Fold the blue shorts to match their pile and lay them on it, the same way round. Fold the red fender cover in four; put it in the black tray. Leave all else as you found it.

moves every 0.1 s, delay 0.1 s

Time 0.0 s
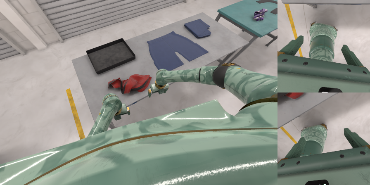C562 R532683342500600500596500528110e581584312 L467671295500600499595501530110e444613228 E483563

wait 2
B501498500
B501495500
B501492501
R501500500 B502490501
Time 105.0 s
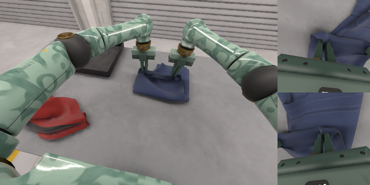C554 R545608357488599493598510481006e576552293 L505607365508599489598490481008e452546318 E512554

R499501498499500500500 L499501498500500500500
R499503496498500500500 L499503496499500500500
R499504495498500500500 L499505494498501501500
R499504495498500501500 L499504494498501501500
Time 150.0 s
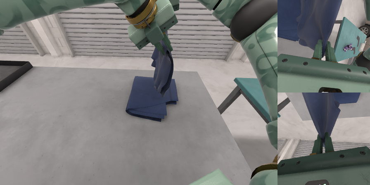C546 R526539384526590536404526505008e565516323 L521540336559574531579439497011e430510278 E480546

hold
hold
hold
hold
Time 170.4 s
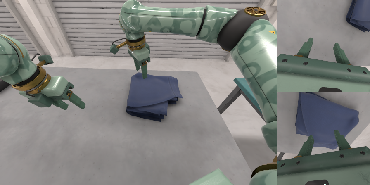C546 R502575355514599507461499592060e561523326 L441578308520596518598481492059e382511247 E480546

R514497488499516503500 L481496487497500503500
R514497488500516502500 L481496486497499503500
R515497488500516502500 L481496486497499503500
R515497488500516502500 L481496486497499503500
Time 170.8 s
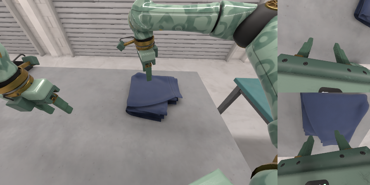C546 R509574349512599503484498599060e569520324 L433576302516598514599485493059e379511241 E480546

R516498488500516502500 L481496486497499503500
R516498488500516502500 L480496487498499503500
R516497488500516502500 L480497487498499503500
R517498488500516502500 L480497486497499503500
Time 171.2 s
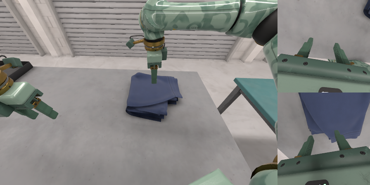C546 R515573344509600501509498600060e578517321 L424575297512599511599488495059e375511234 E480546

R518498488500516502500 L479497485497499503500
R518498488500516502500 L480496486497499503500
R518498488500516502500 L479497485497499503500
R518499488500516502500 L479497486497499503500
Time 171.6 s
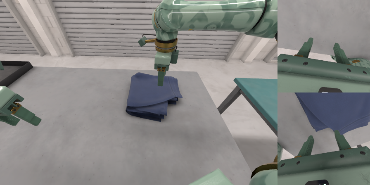C546 R523573339505600500533498594060e587516317 L415573290508599507600492497059e373511227 E480546

R519498488500516502500 L479497486497499503500
R519498489501516502500 L479497486497498504500
R519499489500516502500 L479497485497498503500
R518499489500514501500 L480498486497499503500e495508486
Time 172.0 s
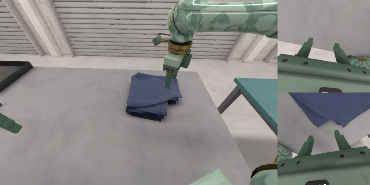C546 R531572334502600500555499583060e597516312 L406572284503600503600497499059e371513220 E480546

R517499490500513501500 L481498488498500503500e495511488
R513499493500510501500 L486499491498500502500e497506491
R509499495500507501500 L491499493499499501500
R505500497 L495499496499499501500
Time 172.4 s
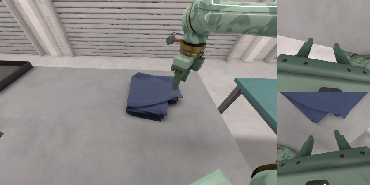C546 R538572331500600500569500572060e605518306 L399571279501600500600499500059e369516214 E480546

R502500499500501500500
hold
hold
hold
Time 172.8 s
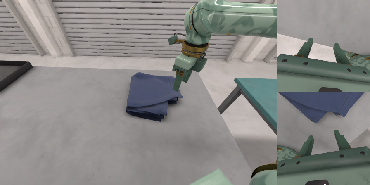C546 R539572330500600500571500571060e606518305 L398571279500600499600500500059e369516213 E480546

hold
L500500500
L499500500
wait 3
B500501500
B501504499
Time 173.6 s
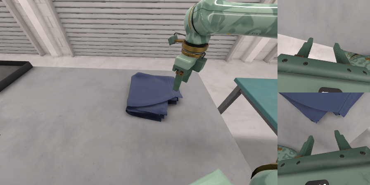C546 R539572330500600500571500571060e606518305 L397571279500600499600500500059e369516213 E480546

B501508498
B502512497
R499499499 B503517496
B503521495
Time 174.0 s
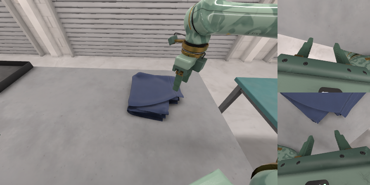C546 R539572330500600500570500571060e606518305 L397571279500600499600500500059e368516213 E480546

B504525495
B505529494
B505533493
B506537492
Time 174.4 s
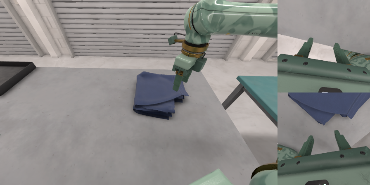C546 R538572330499600500570501571060e606518305 L397571279500600499600500500059e368516213 E480546

B507541491
B507544490
B508547489
B509550488
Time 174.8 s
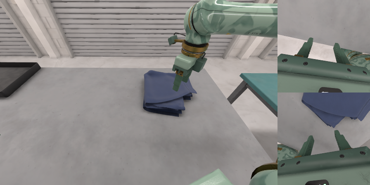C546 R538572330500600500570500571060e606518305 L397571279500600499600500500059e369516213 E480546

B509553488
B509557488
B510559487
B510561486
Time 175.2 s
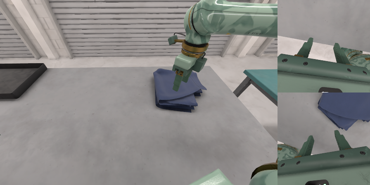C546 R538572330500600500570500571060e606518305 L397571279500600499600500500059e369516213 E480546

B511563486
B511565486
B511567485
B511568484
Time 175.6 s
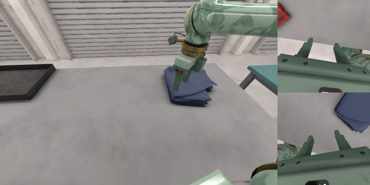C546 R538572330500600500570500571060e606518305 L397571279500600499600500500059e369516213 E480546

B512570484
B512571485
B513572484
B513572484
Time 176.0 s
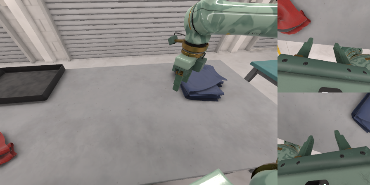C546 R538572330500600500570500571060e606518305 L397571279500600499600500500059e369516213 E480546

B512571484
B512571484
B512572484
B512571484
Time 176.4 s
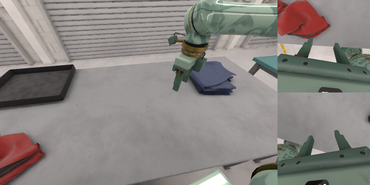C546 R538572330499600500570500571060e606518305 L397571279500600499600500500059e368516213 E480546

B512571484
B512569485
B512568485
B511566485
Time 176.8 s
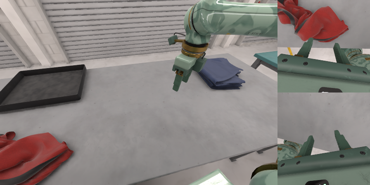C546 R539572330500600500570500571060e606518305 L397571279500600499600500500059e369516213 E480546

B511564485
B510562486
B510560487
B510558488
